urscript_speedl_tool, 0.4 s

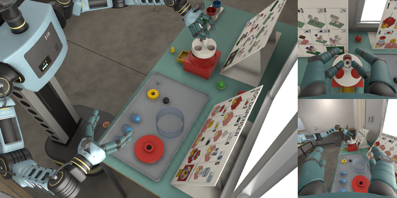R -171 730 383, 52 7 85, 84 13 -53, 112, tips 19 -66 131, 19 66 131, -19 66 131, -19 -66 131. L 202 834 887, 68 61 -42, -53 0 -85, 35, tips 19 26 131, 19 -26 131, -19 -14 130, -19 15 130. Base. Camera 1061, -6 83 55, 100 7 0

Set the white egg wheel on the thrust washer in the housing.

speedl(in_tool([0.000, 0.000, 0.000, 0.00, 0.00, 0.00]), a=5) # right
rq_move(0) # right
set_thumb([0.000, 0.000, 0.000]) # right
set_index([0.000, 0.000, 0.000]) # right
set_middle([0.000, 0.000, 0.000]) # right
set_ring([0.000, 0.000, 0.000]) # right
speedl(in_tool([-0.051, 0.000, 0.035, 0.00, 0.00, 0.00]), a=5) # left
rq_move(174) # left
set_thumb([0.000, 0.000, 0.000]) # left
set_index([0.000, 0.000, 0.000]) # left
set_middle([0.000, 0.000, 0.000]) # left
set_ring([0.000, 0.000, 0.000]) # left
set_base([0.000, 0.000, 0.000])
